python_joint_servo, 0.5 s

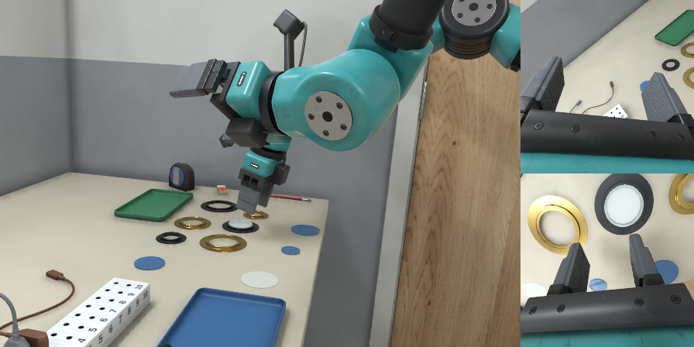R joints -9 61 68 151 -43 18, 764 -22 68, 23 4 -97, 15 -99 -1, 49. L joints -3 25 128 1 -54 124, 650 265 278, 99 -10 -13, -16 -80 -58, 94. Camera 283 725 333, 52 -82 -23, -84 -54 6
right.servo_j([-0.162, 1.068, 1.192, 2.640, -0.754, 0.322])
right.gripper.move(0.049)
left.servo_j([-0.060, 0.438, 2.229, 0.012, -0.939, 2.164])
left.gripper.move(0.094)

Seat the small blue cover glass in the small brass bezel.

right.servo_j([-0.205, 0.988, 1.490, 2.547, -0.551, 0.342])
left.servo_j([-0.061, 0.438, 2.229, 0.014, -0.939, 2.163])
